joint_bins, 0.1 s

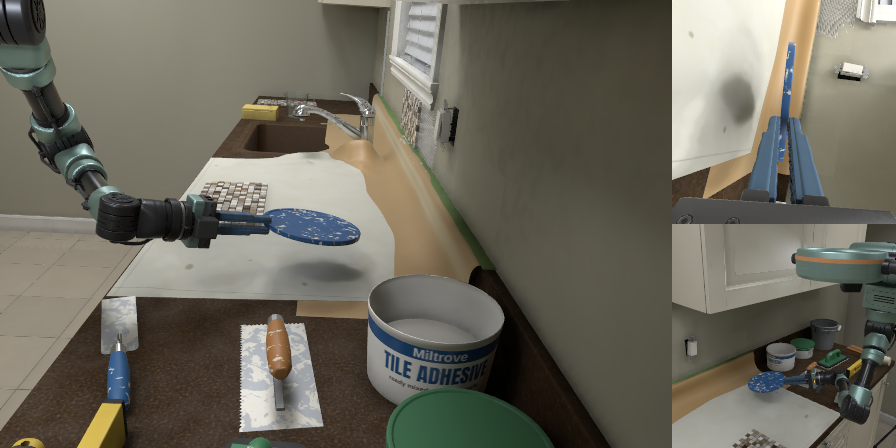R joints 79 -43 -29 126 59 -85 -3, 421 65 109, 84 50 -20, 17 11 98, 9. Torso joints 711. Camera 513 -819 467, 4 93 -37, 100 -2 6

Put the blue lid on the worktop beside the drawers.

127 129 129 122 124 131 123 0 128
